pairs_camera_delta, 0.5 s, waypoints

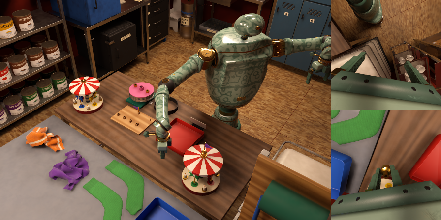R -14 234 1587, 0 76 65, 0 -65 76, 26. L 884 -175 1759, 0 76 65, 96 -18 21, 110. Base. Camera 1352, 1 -76 -65

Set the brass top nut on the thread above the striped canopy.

R: position x=+1 y=-50 z=-44 rotation rx=+0.2 ry=+0.2 rz=-0.2 grip=-10 | L: position x=+0 y=+0 z=+0
